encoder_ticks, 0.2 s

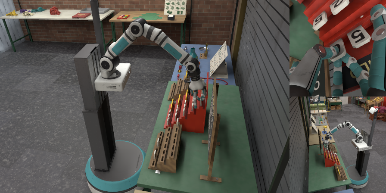R joints 14 36 90 4 38 -12, 705 -145 274, 28 -2 -96, 96 -8 28, 5, tips 0 -10 146, 89 -29 145, 6 9 146, -6 9 146, -90 -29 145. Torso joints 796. Base. Camera 569 -1501 1144, -15 83 -54, 99 15 -5
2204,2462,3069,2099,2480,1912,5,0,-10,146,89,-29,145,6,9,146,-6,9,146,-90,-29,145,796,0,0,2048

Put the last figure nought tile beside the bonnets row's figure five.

2209,2445,3121,2133,2388,1877,0,0,4,137,89,-29,145,-1,-1,139,1,0,139,-89,-29,145,796,0,0,2048
